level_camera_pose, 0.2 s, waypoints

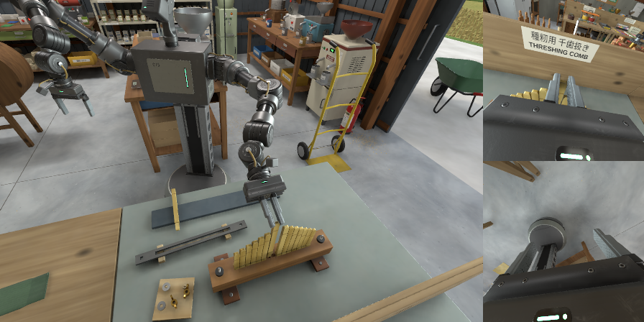R -697 499 841, 0 100 0, -100 0 9, 110. L 104 503 317, 29 30 -91, -95 1 -30, 15. Base. Camera 769, 2 67 74, 100 -3 0
R326625460500600500400500509110 L526626329529530409405501470015 B500500500

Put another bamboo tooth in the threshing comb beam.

L526627329529530409405501470000
